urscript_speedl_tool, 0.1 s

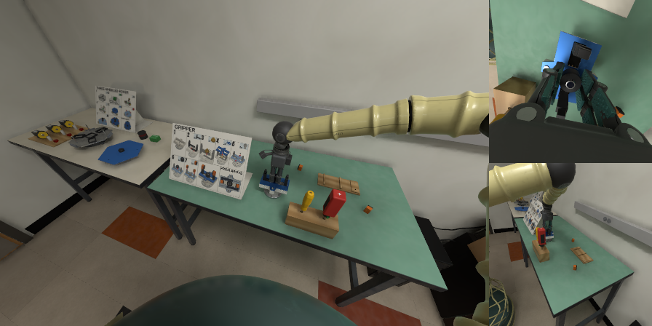R 146 546 527, 0 100 0, 34 0 94, 33. Base. Camera 659, 0 66 75, 100 0 0

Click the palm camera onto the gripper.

speedl(in_tool([-0.007, -0.006, 0.027, 0.00, 0.00, 0.00]), a=5)
rq_move(255)
set_base([0.000, 0.000, 0.00])
